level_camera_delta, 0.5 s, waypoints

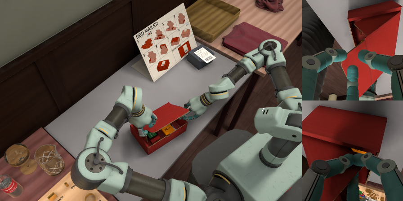R 151 1076 695, -58 82 -1, 12 7 -99, 1, tips 0 -5 146, 6 4 146, -12 8 148. L -24 931 548, 19 98 10, -78 9 61, 20, tips 0 18 146, 16 -9 147, -16 -9 147. Base. Camera 1185, 0 81 59, 100 0 0

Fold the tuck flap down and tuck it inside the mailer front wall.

R501501501500500500501t500512493i487491491m518488488 L583495576490494502501t500501500i500500499m500500500 B500500500
